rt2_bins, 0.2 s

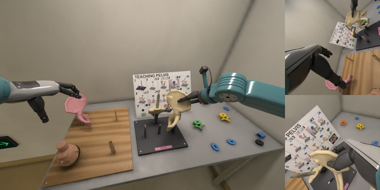R 549 -275 219, 50 63 -59, 36 -77 -52, 6, tips 15 36 124, 23 57 125, 6 57 125. L 500 210 300, 33 -2 -95, -67 70 -25, 96, tips 15 12 123, 21 -106 124, 4 -106 125. Base. Head -10 35. Camera 190 -15 534, 81 -14 -57, -17 -98 0

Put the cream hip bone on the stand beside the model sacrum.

0 128 128 126 129 128 128 255 128 128 128 128 128 128 128 128 128 128 128 128 128 128 128 0 128 128 128 128 128 128 128 128 128 128 128 128 128 128
